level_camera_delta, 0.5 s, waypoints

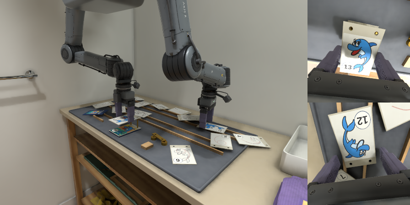R 257 333 822, 0 100 0, -55 0 -84, 94. L -128 298 784, 0 100 0, 70 0 -71, 79. Base. Camera 372, 0 28 96, 100 -1 0

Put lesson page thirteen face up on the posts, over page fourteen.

R500510499500500500500 L500512500500500500492
